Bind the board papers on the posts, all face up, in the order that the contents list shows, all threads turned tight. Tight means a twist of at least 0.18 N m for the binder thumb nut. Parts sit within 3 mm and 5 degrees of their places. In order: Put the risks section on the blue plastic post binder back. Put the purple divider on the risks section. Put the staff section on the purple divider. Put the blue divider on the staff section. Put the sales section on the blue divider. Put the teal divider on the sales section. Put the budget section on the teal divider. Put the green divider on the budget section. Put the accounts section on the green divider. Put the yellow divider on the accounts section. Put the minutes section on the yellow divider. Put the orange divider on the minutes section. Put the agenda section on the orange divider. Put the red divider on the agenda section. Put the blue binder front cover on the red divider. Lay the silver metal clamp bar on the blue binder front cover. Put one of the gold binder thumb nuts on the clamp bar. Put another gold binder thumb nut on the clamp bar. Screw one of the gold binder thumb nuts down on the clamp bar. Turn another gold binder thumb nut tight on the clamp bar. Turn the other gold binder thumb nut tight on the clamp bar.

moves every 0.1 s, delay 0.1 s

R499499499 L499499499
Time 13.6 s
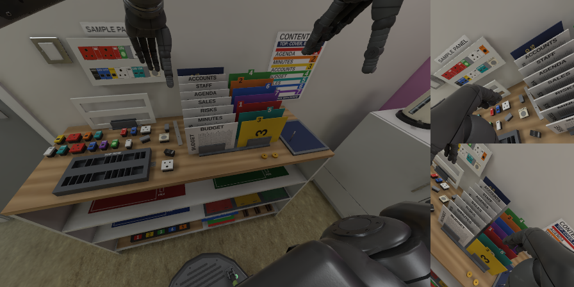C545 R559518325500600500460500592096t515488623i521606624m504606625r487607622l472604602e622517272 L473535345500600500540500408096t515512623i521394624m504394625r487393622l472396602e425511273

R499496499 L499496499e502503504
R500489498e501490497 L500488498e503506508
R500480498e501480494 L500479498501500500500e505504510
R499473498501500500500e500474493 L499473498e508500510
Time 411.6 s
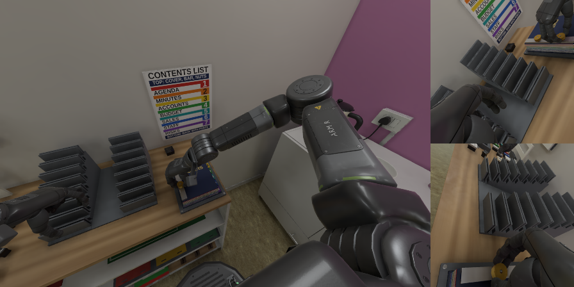C542 R470626328500600500401500516017t513528624i524558625m506562626r490543556l478542551e563542336 L405604291500600500489500401062t515492624i524415625m506415625r490459566l479461560e370548196

R501499503500524500500
R501499503500521500500t509520494m499485493
R501500500500497500500
Rt511520494m498484493
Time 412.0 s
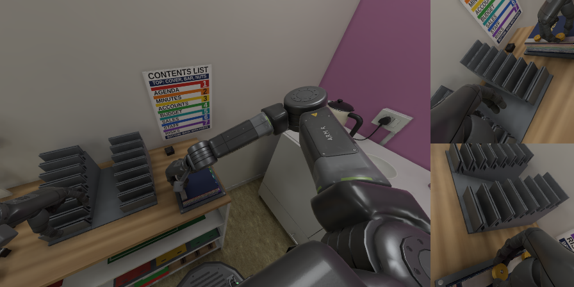C542 R469626328500600500409500542017t510528624i523557624m508564626r489543556l478542551e564549337 L405604291500600500489500401062t515492624i524415625m506415625r490459566l479461560e370548196

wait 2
Rt510521493
Rt511523492m498483492
R502499502500502500500t511525491i499494497
R503499503500504500500i499493497m498482491
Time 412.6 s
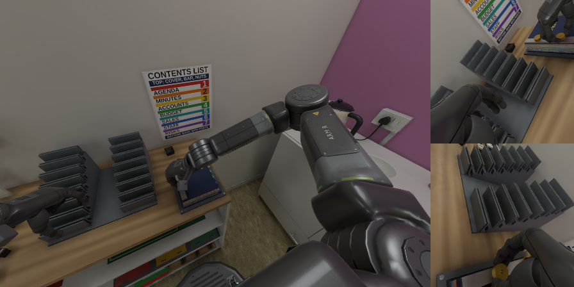C542 R469626328500600500405500532017t512529624i523558624m507563626r489543556l478542551e564548337 L405604291500600500489500401062t515492624i524415625m506415625r490459566l479461560e370548196

R503499503500505500500t511525491
R503499502500506500500m498481491
hold
hold
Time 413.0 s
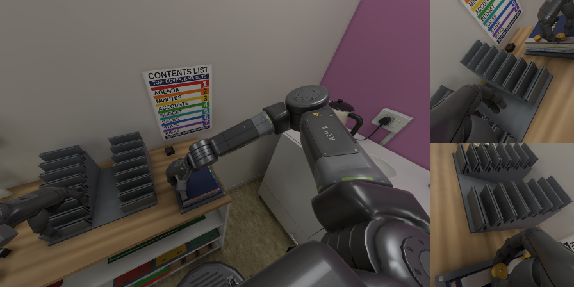C542 R470626328500600500407500537017t513529624i524558624m506564626r489543556l478542551e565548337 L405605291500600500489500401062t515492624i524415625m506415625r490459566l479461560e370548196

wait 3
Rt508518494i498493498m500487494
Rt503506498i499498499m500495498
Rt500499500i500501500m500501500
Rt500499500i500501500m500501500
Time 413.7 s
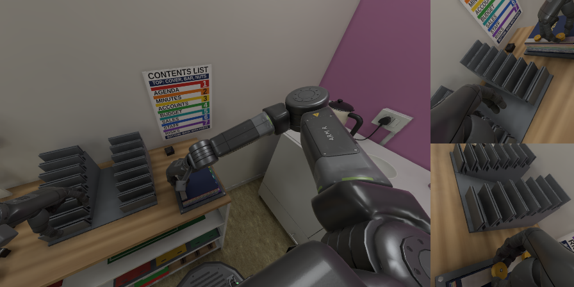C542 R470626328500600500407500538017t513529624i525559625m505564626r489543556l478542551e565549337 L405604291500600500489500401062t515492624i524415625m506415625r490459566l479461560e370548196

Rt500498500i500502500m500501500
Rt501498500i500502500m500502500
Rt501495500i500507500m500506499r500499501l500499501
Rt501495500i500511500m501507499r500499502l500500503
Ri499511500r500498506l500499504
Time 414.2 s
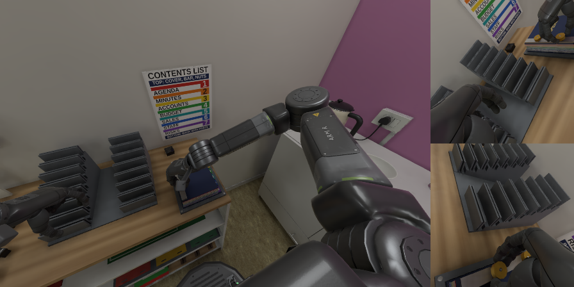C542 R470626329500600500408500538025t514526624i526564625m505567626r490543556l478542551e565549337 L405604291500600500489500401062t515492624i524415625m506415625r490459566l479461560e370548196

Ri498505500m501502500r500499504l501497504
Ri498500500l501498505
Rr501498503
Rr501498503
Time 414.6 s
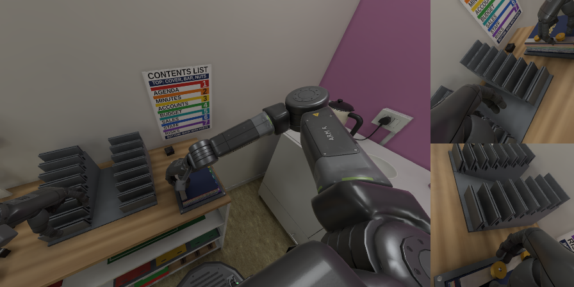C542 R470626329500600500408500539036t514522624i524573625m506572625r490541561l478539556e565549337 L405604291500600500489500401062t515492624i524415625m506415625r490459566l479461560e370548196

R501495500t501500501r500499503l501500502
R502490500
R503483500l500500501e502486497
R507478501500501500500t500496500i500503500m500503500r500501501e506482496
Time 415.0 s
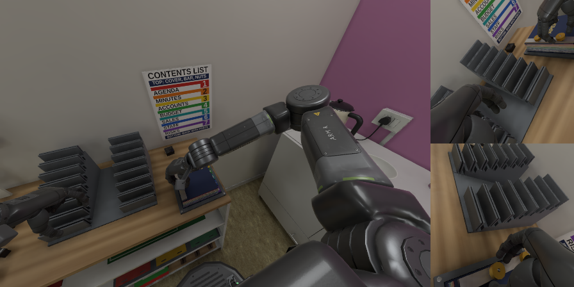C542 R470624329500600500408500539035t515522624i523572625m506572625r490539565l479539559e565548336 L405604291500600500489500401062t515492624i524415625m506415625r490459566l479461560e370548196

R518476504500504500500t500490500i500509500m500509500r500501501 Le500499500
R532476508500508500500t500486500i500514500m500514500
R548479512500511500500t500485500i500515500m500515500
R561483515500514500500
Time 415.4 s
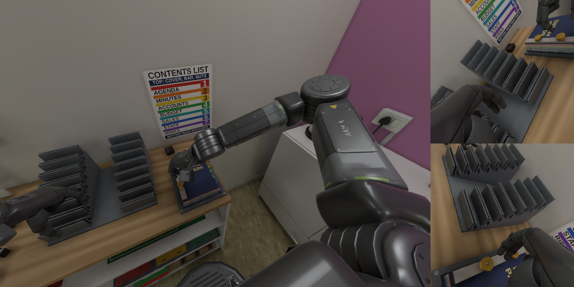C542 R476615330500600500410500543053t515513625i523581625m506581625r490540566l478539560e573541334 L405604291500600500489500401062t515492624i524415625m506415625r490459566l479461560e370548196

R567483516500515500500
R568484516500516500500e567503462
R564485515500515499500
R556487514500513499500
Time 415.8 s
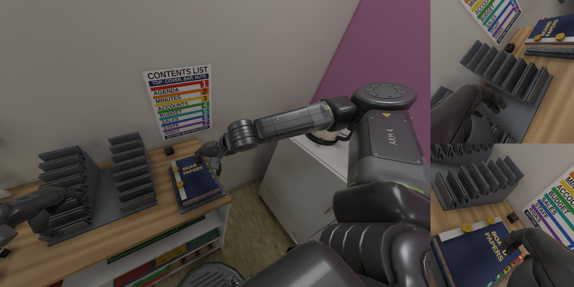C542 R501608336499600500421499561073t515503625i523591625m506591625r490540566l478539560e598541322 L405604291500600500489500401062t515492624i524415625m506415625r490459566l479461560e369548196

R540490510500509499500
R526494507500506499500
R512497504500503499500
hold
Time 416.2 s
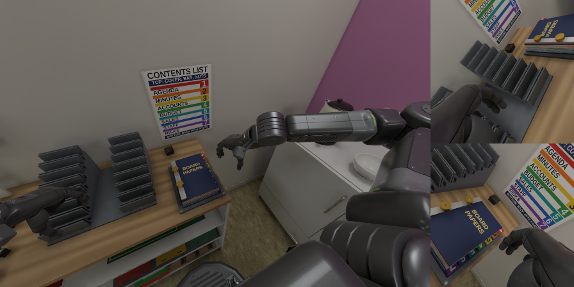C542 R519604341500600500430499571073t515503624i523591625m506591625r490540566l478539560e613546309 L405604291500600500489500401062t515492624i524415625m506415625r490459566l479461560e369548196

R500499501
hold
hold
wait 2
R498500501
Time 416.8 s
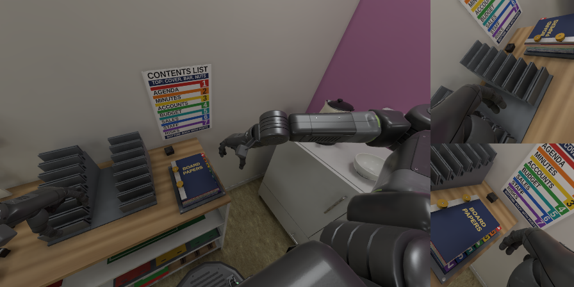C542 R520604341500600500431500572073t515503624i523591625m506591625r490540566l478539560e614546308 L405604291500600500489500401062t515492624i524415625m506415625r490459566l479461560e369548196

hold
hold
hold
hold
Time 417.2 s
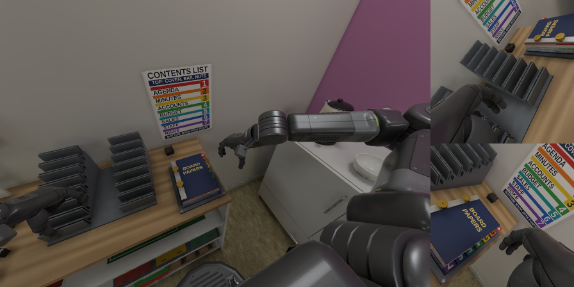C542 R519604341500600500431500572073t515503624i523591625m506591625r490540566l478539560e614546309 L405604291500600500489500401062t515492624i524415625m506415625r490459566l479461560e369548196

hold
hold
hold
hold
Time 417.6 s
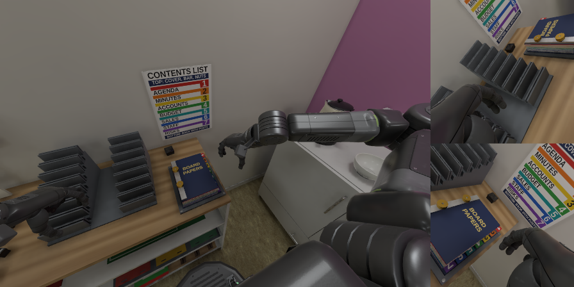C542 R519604341500600500431500572073t515503624i523591625m506591625r490540566l478539560e614546309 L405604291500600500489500401062t515492624i524415625m506415625r490459566l479461560e369548196

hold
hold
hold
hold
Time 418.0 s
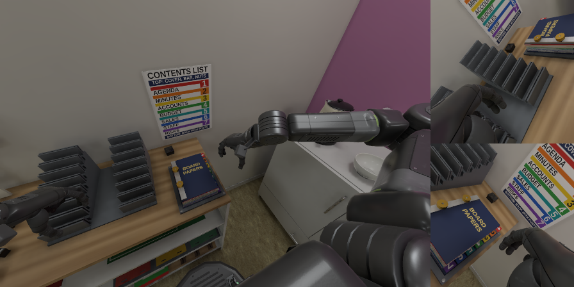C542 R519604341500600500431500572073t515503624i523591625m506591625r490540566l478539560e614546309 L405604291500600500489500401062t515492624i524415625m506415625r490459566l479461560e369548196

done
